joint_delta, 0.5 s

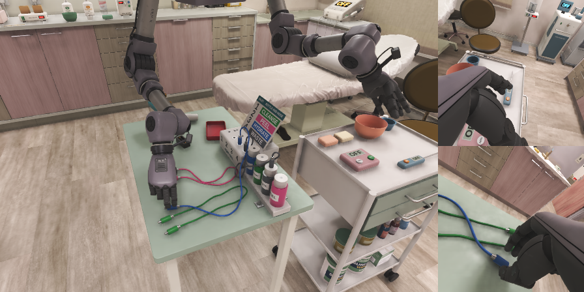R joints -11 18 86 -6 -45 38, 402 -439 42, -1 -2 -100, 89 -46 0, 24, tips 15 27 124, 22 67 126, 5 66 126, -11 40 66, -27 38 59. L joints 34 -11 74 137 79 -60, 695 177 262, 70 -7 -71, 15 -96 25, 96, tips 15 12 123, 26 -105 124, 5 -106 125, -16 -106 122, -40 -102 103. Torso joints 584. Base. Camera 947 -662 623, -67 49 -57, 59 81 0

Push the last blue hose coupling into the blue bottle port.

R531481418478552502499t500499500i500500500m500500500r500500499l500500500 L499501501501500499500 B500500500
